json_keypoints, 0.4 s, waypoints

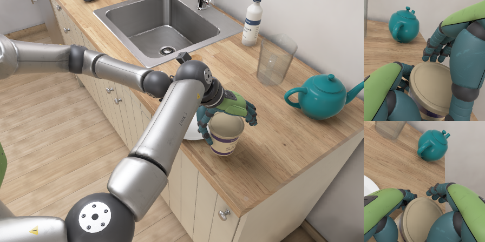R 634 187 1043, -2 2 -100, 95 32 -1, 96, tips 15 -19 120, 21 112 121, 4 112 122, -13 113 118, -28 109 99. L 633 187 997, 40 -70 -59, -87 -49 0, 70, tips 15 -5 125, 21 -91 125, 4 -90 125, -13 -85 122, -28 -88 109. Camera 498 -331 1630, 3 67 -74, 100 -4 0
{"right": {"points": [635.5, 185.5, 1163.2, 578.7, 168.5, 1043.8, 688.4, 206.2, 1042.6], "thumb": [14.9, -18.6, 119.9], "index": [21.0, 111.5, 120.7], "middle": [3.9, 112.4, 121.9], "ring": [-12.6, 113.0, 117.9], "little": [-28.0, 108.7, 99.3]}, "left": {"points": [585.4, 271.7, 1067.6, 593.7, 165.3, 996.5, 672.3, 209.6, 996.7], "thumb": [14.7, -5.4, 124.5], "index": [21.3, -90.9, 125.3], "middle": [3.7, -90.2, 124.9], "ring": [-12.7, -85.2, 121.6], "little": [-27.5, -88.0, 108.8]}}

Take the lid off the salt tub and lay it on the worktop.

{"right": {"points": [634.4, 186.1, 1160.2, 578.6, 168.7, 1040.4, 688.5, 206.0, 1040.0], "thumb": [15.0, -16.5, 120.9], "index": [21.0, 110.6, 121.2], "middle": [3.9, 111.0, 122.9], "ring": [-12.6, 112.8, 117.9], "little": [-28.2, 106.5, 100.7]}, "left": {"points": [585.3, 271.8, 1067.9, 599.6, 168.7, 996.9, 666.3, 206.3, 997.1], "thumb": [16.9, -25.5, 123.5], "index": [21.0, -79.5, 125.4], "middle": [4.0, -85.5, 124.9], "ring": [-12.4, -85.3, 121.5]}}
